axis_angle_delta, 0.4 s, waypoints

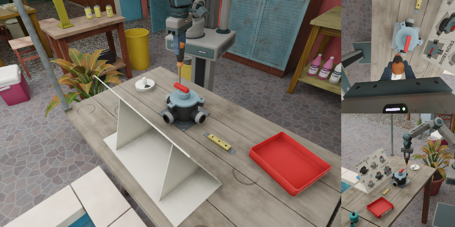R 560 219 264, 0 -1 -100, 100 4 0, 30. Camera 1201 613 581, -63 -44 -65, -55 83 -3

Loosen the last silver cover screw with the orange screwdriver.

position: 0.2 0.1 -0.3; rotation: 0.00 0.01 1.00 57.7; gripper: 2.0
